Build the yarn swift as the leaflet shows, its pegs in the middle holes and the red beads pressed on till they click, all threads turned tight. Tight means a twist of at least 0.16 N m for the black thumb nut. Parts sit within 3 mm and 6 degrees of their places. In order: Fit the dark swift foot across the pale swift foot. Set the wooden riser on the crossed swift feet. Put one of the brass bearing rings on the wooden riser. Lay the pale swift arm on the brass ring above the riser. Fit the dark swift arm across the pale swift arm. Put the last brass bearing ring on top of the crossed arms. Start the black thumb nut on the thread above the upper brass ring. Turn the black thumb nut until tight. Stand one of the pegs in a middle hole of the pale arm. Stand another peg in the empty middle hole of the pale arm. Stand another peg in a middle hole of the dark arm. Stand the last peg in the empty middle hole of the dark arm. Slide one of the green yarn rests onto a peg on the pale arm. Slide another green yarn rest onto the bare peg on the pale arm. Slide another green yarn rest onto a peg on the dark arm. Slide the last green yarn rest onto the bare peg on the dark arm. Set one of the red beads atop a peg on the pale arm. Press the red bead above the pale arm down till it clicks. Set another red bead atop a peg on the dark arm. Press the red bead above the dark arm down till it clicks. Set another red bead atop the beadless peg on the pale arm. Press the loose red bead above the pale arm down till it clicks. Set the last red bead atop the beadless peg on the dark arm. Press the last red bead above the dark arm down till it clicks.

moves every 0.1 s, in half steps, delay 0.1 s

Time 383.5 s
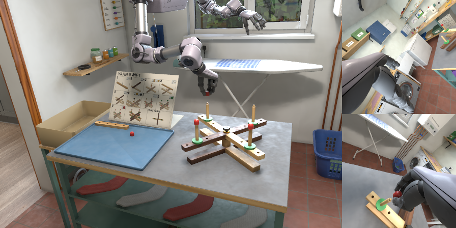C523 R531608565500600500579500561014t515532624i522561625m505561625r488543556l472540551e454564601 L615558685535591477464536586096t515512623i526395624m505394625r484394622l460398603e557523792

hold
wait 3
R500516500503500499500
R499530502
R499536502504500499500
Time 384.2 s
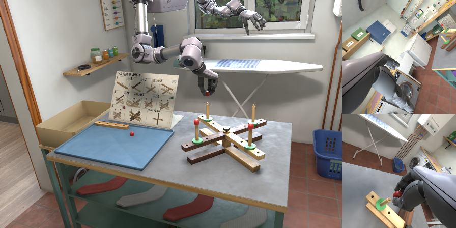C523 R531608565500600500579500561014t515532624i522561625m505561625r488543556l472540551e455564601 L615558685535591477464536586096t515512623i526395624m505394625r484394622l460398603e557523792

R500532500
R500526500
R500522500
R499518502
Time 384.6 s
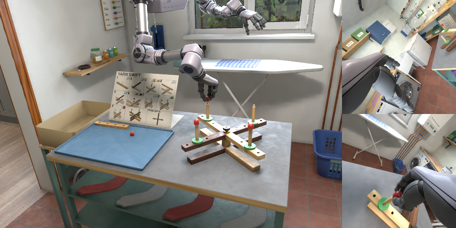C523 R531615565501600503579498561014t515532624i522561625m505561625r488543556l472540551e456564602 L615558685535591477464536586096t515512623i526395624m505394625r484394622l460398603e557523792

R500516500
R500510500
hold
hold
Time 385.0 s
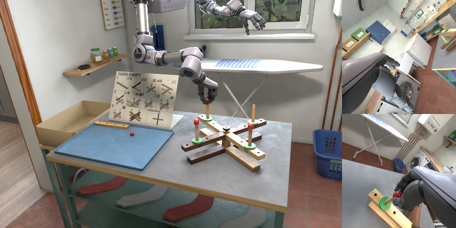C523 R531618565501600503579498561014t515532624i522561625m505561625r488543556l472540551e457565603 L615558685535591477464536586096t515512623i526395624m505394625r484394622l460398603e557523792

R500500500
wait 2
Rt501506499i500496499m500497499
Rt500499500i500499500m500499500
Ri500501500m500501500
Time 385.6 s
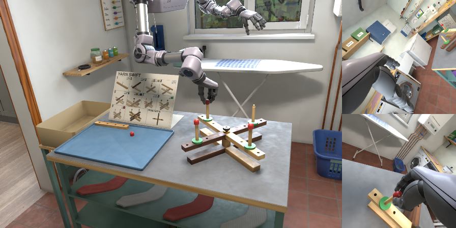C523 R531618565501600503579498561015t515532624i522562625m505561625r488543556l472540551e457565603 L615558685535591477464536586096t515512623i526395624m505394625r484394622l460398603e557523792

hold
Rt500500499i500501500m500502500
Rt500499500i500502500
Rt500497500i500504500m500504500
